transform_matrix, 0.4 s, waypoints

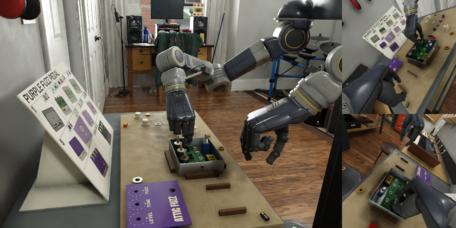R 494 -17 72, -11 -10 -99, 0 100 -10, 7, tips 15 31 125, 15 61 126, 7 45 62, -10 42 56, -22 42 51. L 398 226 134, 2 -2 -100, -91 42 -3, 15, tips 15 -26 124, 16 -69 125, 7 -43 74, -10 -40 66, -22 -39 60. Base. Camera 669 680 405, -17 -93 -34, -99 17 1
right matrix: -0.994 -0.004 -0.108 0.494 0.006 0.995 -0.095 -0.017 0.108 -0.096 -0.990 0.072; gripper: 0.007; thumb: 0.015 0.031 0.125; index: 0.015 0.061 0.126; middle: 0.007 0.045 0.062; ring: -0.010 0.042 0.056; little: -0.022 0.042 0.051
left matrix: -0.418 -0.908 0.022 0.398 -0.908 0.418 -0.018 0.226 0.007 -0.028 -1.000 0.134; gripper: 0.015; thumb: 0.015 -0.026 0.124; index: 0.016 -0.069 0.125; middle: 0.007 -0.043 0.074; ring: -0.010 -0.040 0.066; little: -0.022 -0.039 0.060
base: 0.000 0.000 0.000

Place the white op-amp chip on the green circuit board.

right matrix: -0.994 -0.003 -0.108 0.494 0.007 0.995 -0.095 -0.017 0.108 -0.095 -0.990 0.063; gripper: 0.000; thumb: 0.016 0.044 0.121; index: 0.017 0.050 0.123; ring: -0.010 0.041 0.057; little: -0.021 0.041 0.052
left matrix: -0.423 -0.906 0.025 0.398 -0.906 0.423 -0.017 0.226 0.005 -0.030 -1.000 0.134; gripper: 0.016; index: 0.015 -0.068 0.125; middle: 0.006 -0.043 0.074; little: -0.021 -0.039 0.059
base: -0.001 0.000 0.000
